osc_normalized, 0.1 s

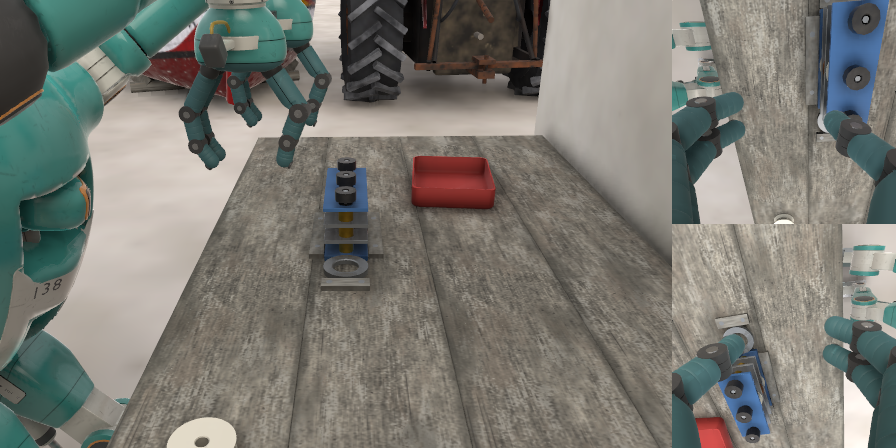R 443 -90 186, 0 0 -100, -100 0 0, 59, tips 0 -39 145, 12 37 146, -12 38 146. L 438 88 182, 0 0 -100, 100 -1 0, 59, tips 0 39 146, 12 -37 146, -12 -37 146. Base. Camera 622 -691 385, -13 90 -42, 99 14 -2

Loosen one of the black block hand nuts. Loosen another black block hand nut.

[0.000, 0.000, 0.000, 0.000, 0.000, 0.000, 0.05, 0.000, 0.000, 0.000, 0.000, 0.000, 0.000, 0.000, 0.000, 0.000, 0.000, 0.000, 0.000, 0.000, 0.000, 0.000, 0.06, 0.000, 0.000, 0.000, 0.000, 0.000, 0.000, 0.000, 0.000, 0.000, 0.126, 0.070, 0.037]
